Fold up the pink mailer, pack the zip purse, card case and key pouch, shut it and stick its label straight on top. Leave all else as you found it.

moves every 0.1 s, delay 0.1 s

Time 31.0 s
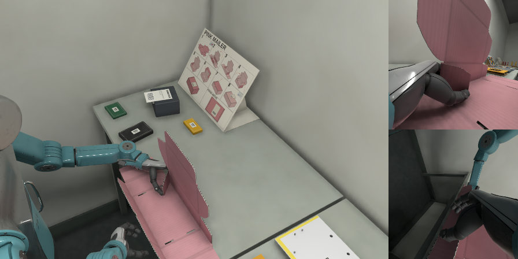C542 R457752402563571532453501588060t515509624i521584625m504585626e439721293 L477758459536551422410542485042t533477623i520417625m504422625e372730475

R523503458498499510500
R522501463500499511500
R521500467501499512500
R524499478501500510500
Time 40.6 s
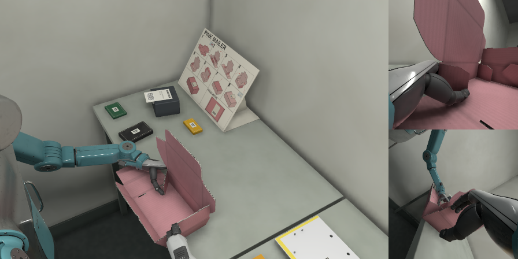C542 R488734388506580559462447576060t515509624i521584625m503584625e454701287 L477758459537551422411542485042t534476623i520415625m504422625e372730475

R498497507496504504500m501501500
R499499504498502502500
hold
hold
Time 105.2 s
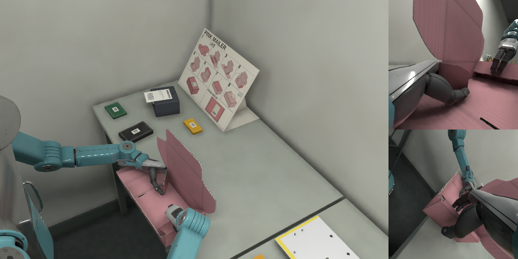C542 R487749412513598515448494585059t515517624i520590624m503591624e469706321 L476759459536552423411543486041t535473622i521413625m504422625e373730475

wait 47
R503516494495502500500t500499500i501493501
R502512494498503502500t500495500i501495501m501495501
R500505494502503503500t500491500i501496501m501496501
R497498495505504504500t500491500i501496501
R495493497507505505500
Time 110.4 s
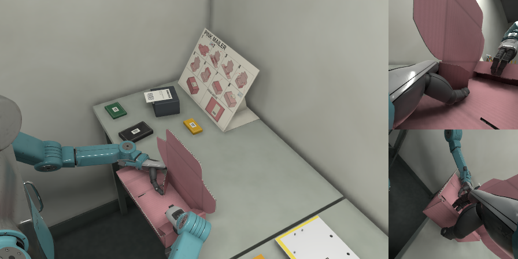C542 R487749412511598518451490586062t515514624i520591624m503591625e468707319 L477759459536552423411543487041t535473622i521413625m504422625e372731475

R495490498507508505500t500495500i501498501m501498500
R495493499505512505500t500492500i500505501m500506500
R494497499503515504500i500506501
R493499499501517503500i500506500
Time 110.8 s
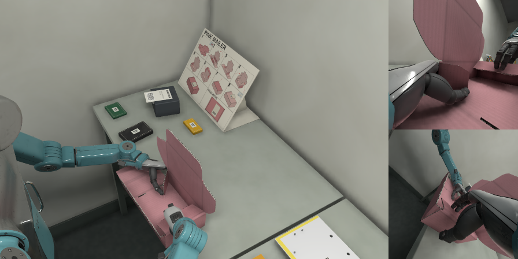C542 R484745411506596528463476590070t515505625i522590626m504589625e465708312 L477759459536552423411543487041t535473622i521413625m504422625e372730475

R493499498501518503500i500502500
R493500498501518504500i500500499
R494500499502517504500
R494499499502517503500
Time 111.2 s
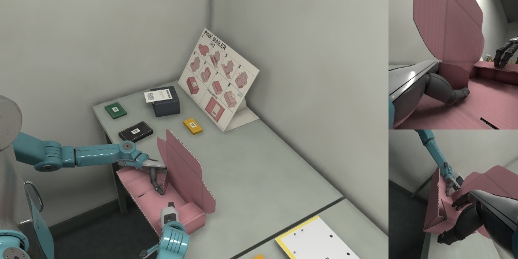C542 R481744410509596528489473596080t515500625i521595626m504594625e462709306 L477759459536552423411543487041t535473622i521413625m504422625e372730475

R493499499502518503500
R493500500502518504500
R494499502503517504500
R495499502504517504500
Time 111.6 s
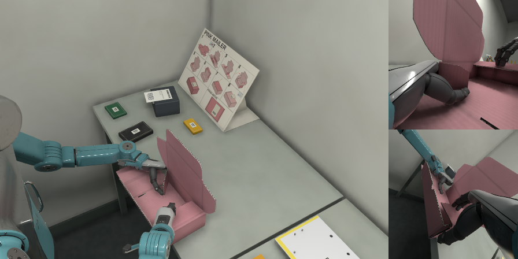C542 R478744410511595528515470594080t515500625i521594625m504594625e457714303 L477759459536552423411543487041t535473622i521413625m504422625e372730475

R494499503505517503500
R494499503505517503500
R494499503505517503500e480520508
R495499503504517503500e479520510
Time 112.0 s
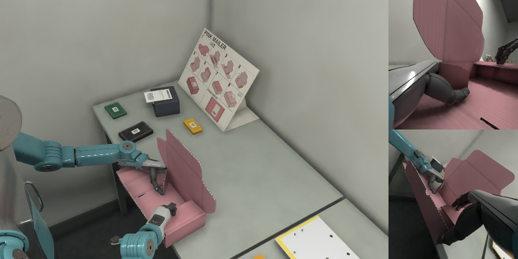C542 R476743410514594531537466587080t515499624i521594625m504594625e449722305 L477759459536552423411543487041t535473622i521413625m504422625e372730475

R496499504504516503500e478520513
R500500505503513503500e483516514
R504501507502509502500e491511515
R508501509500507500500e497507515
